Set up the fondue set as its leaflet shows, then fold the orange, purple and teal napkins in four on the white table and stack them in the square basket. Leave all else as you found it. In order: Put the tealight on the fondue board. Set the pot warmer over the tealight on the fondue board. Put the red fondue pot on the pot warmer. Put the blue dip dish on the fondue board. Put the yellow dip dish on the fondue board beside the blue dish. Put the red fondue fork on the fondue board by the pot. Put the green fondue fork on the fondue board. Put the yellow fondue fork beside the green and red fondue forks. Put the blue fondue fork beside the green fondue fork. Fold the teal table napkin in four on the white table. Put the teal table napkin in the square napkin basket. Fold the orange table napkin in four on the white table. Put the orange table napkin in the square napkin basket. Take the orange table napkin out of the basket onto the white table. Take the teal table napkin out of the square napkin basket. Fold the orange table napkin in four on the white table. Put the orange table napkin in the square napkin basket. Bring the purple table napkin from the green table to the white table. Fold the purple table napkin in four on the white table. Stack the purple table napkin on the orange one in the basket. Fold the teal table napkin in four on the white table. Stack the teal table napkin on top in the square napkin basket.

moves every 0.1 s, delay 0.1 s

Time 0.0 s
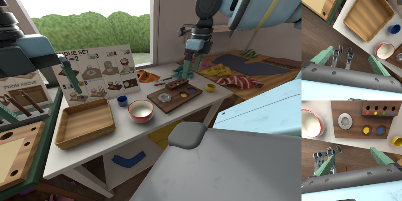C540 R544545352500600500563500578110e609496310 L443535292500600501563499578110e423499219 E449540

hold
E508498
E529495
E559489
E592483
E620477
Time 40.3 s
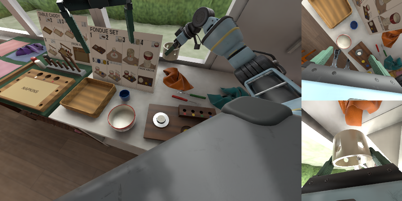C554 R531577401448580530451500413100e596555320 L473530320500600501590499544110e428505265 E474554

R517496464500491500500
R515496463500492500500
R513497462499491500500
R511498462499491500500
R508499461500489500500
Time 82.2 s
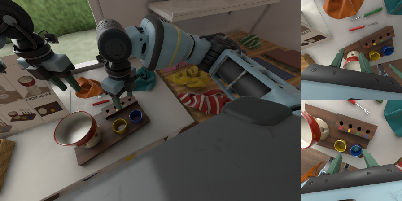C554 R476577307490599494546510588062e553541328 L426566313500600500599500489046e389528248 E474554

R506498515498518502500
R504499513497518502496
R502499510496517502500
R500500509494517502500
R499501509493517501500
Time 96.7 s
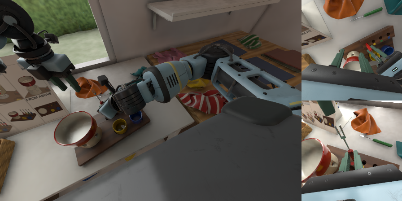C554 R448589309430564531541500591014e555548328 L426566313500600500599500489046e389528248 E474554

R500507500
R500506500
R500504500
hold
hold
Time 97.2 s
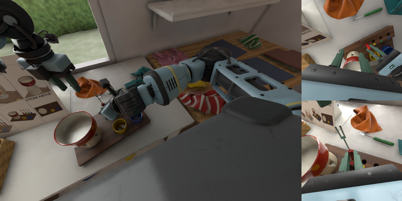C554 R448593309430564531541500591014e555550328 L426566313500600500599500489046e389528248 E474554

hold
R500501500
R500503500
R500504500
R500504500
hold
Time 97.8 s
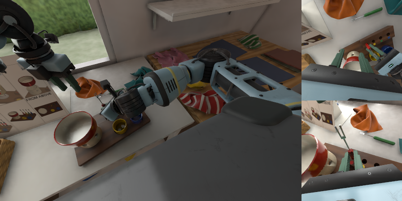C554 R448594309430564531541500591014e555551327 L426566313500600500599500489046e389528248 E474554

hold
hold
R500503500
R500506500
hold
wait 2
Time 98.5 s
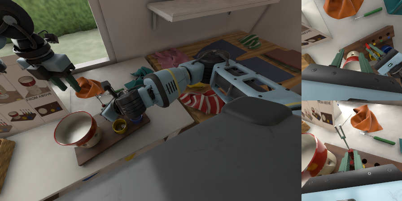C554 R448595309429563532541500591014e555552327 L426566313500600500599500489046e389528248 E474554

R500504501499500499510
R500503501499500499514
R499499500
R500497499
hold
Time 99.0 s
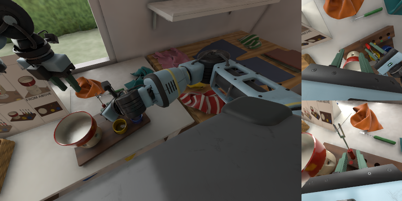C554 R448595309430564531541501591028e555552327 L426566313500600500599500489046e390528248 E474554

hold
hold
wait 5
R506492496 L500500501500495500500
R514483492 L501500503500491500497
R521476489e514483504 L502500504500487500500
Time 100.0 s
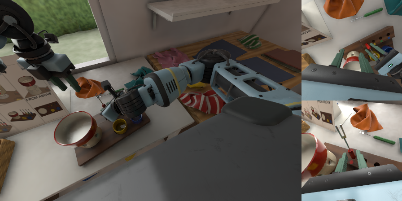C554 R449594309430564531541501591028e556551327 L426566313500600500600500492046e390528248 E474554

R526475489500499499500 L502500505500484500500
R529477491499497497500 L501500505500482499500
R531481495498495494500 L502500505500482498500
R535485501498493492500 L503500505500483498500
R540487505497491491500e543473495 L503500505500483497500
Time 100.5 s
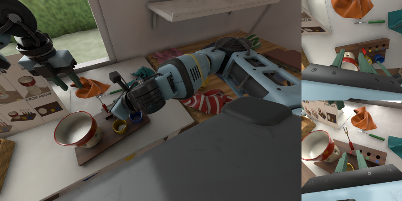C554 R463582304431567528538500593028e567541329 L427566315501600500598499521043e391528249 E474554

R542489509497491491500e549474492 L503500505501484497500
R541491513497491491500 L502500504501484497497
R540493515497491490500 L502500504501484497497
R537494517497491490500 L502500506500483497500
R531497517497491490500 L503500507500483497500
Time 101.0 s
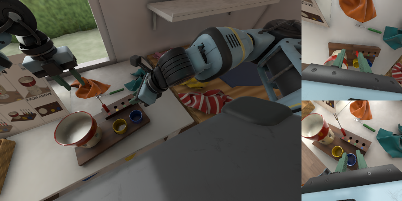C554 R485576309440579514522499598028e592530324 L429566318507600502586493550040e391529250 E474554

R524499518497492491500 L504500507500483496500
R519500517499493492500 L504501507499484494500
R516501516500493493500 L504503508499484493500
R515502515500494494500 L505504510499484492500
R514502514500494494500 L505505511499484492497
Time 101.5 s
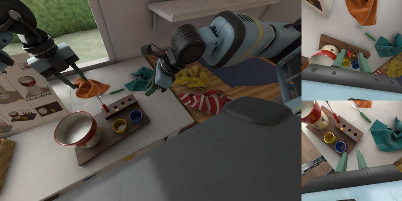C554 R498576318452588504507500600028e602529320 L430567322515599504566487574040e393531251 E474554

R514502514500494494500e502496499 L506506512499484492497
R513502514500495494500 L506507512499484492500
R513502513500495494500 L505508513499484493500
R512503511500494494500 L505509513499485493500
R511503511501494494500 L506511514499484492500
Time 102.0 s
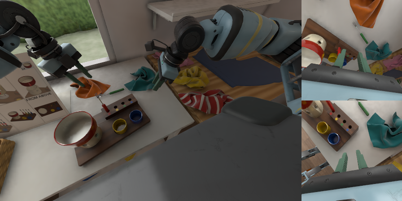C554 R505576326462592499496500600028e604527319 L433570328527596508538481590037e394535253 E474554

R510503511501494494500 L507511514499484492500
R510503509500495494500 L506511513499484493500
R510503508500495494500 L506512513499484492500
R509503508500495494500 L506513513498485491500
R507502508500495495500 L507515512497485491497
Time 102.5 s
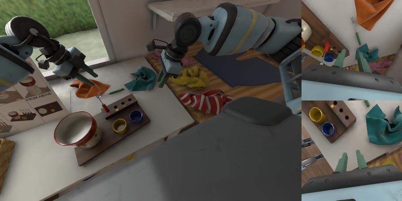C554 R511578331472596496486500599028e602527319 L437576336537591516507480598037e396540254 E474554

R506502508501496496500 L508517512497486490500
R506503507501496496500 L508521512496487489500
R505503507501497496500 L508525512496487489500
R504504507501497497500 L508528512496487489500
R504504506501497497500 L508531512496487489500
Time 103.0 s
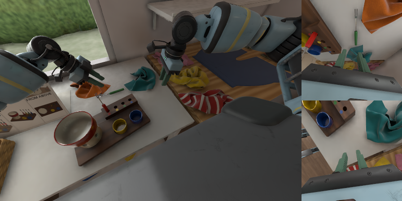C554 R514579335480598495478500598028e601527320 L441586342550584521478489597034e399549256 E474554

R503503506501497497500 L508531512496487489500
R502502504501497497500 L507525509497490492500
R501502502e497497502 L504517506498493495500
Re499496499 L502507503
R500500501 L501502501500499499500
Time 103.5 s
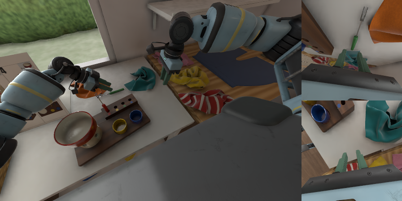C554 R516581338485599496473500596028e599527321 L444600347558577526459500591034e404558256 E474554

hold
hold
hold
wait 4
L498504500
L496509500500500500497
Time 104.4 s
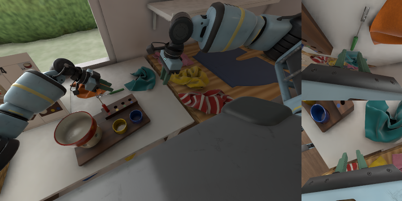C554 R516581338485599496473500596028e599526321 L444601348559576527458500591034e404559256 E474554

L495514500500499500500
L495516499500499500495
L496518499500499500500
L498518500
L500514500
